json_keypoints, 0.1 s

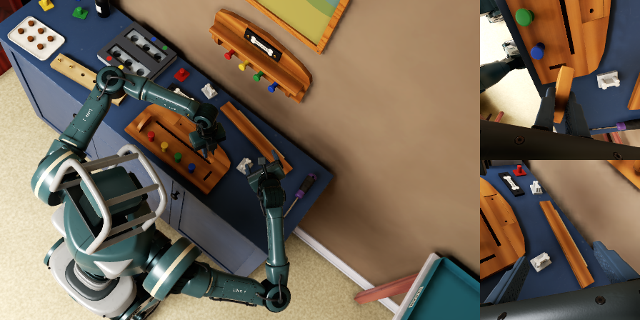R 516 -196 219, 60 52 -60, 80 -41 44, 90. L 441 -36 169, -5 -20 -98, 89 -45 5, 14. Base. Camera -149 -333 1671, 39 12 -91, 61 -78 16
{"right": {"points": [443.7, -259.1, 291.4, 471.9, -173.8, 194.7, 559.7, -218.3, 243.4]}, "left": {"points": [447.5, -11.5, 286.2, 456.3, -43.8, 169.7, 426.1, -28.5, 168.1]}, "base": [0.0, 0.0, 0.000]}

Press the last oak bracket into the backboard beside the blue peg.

{"right": {"points": [448.4, -263.6, 294.9, 475.3, -182.3, 194.5, 563.6, -226.7, 242.4]}, "left": {"points": [434.3, -20.9, 273.0, 444.7, -48.2, 156.1, 428.0, -36.8, 153.8]}, "base": [0.0, 0.1, 0.000]}
